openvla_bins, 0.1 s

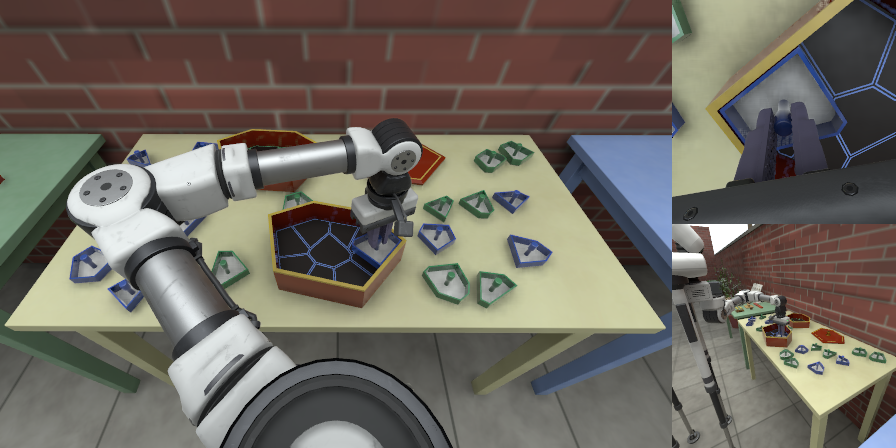R 86 31 618, 0 65 76, -90 33 -28, 14. Base. Head 0 50. Camera 582, 0 -65 -76

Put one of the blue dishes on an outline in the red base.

128 132 132 128 128 128 0 128 128 128 128 128
